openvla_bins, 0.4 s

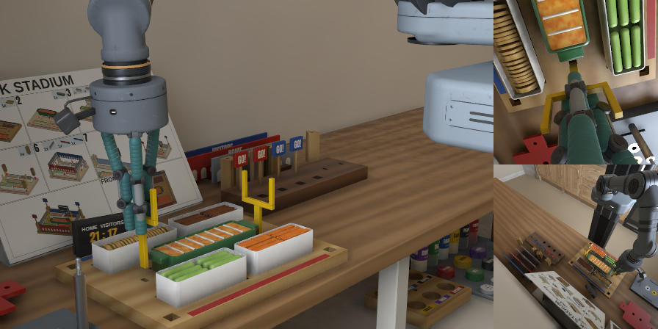R -149 80 1017, 4 96 29, 96 4 -26, 13. Base. Camera 456, 0 -96 -27

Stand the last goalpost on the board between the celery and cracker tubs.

128 134 129 128 128 128 19 128 128 128
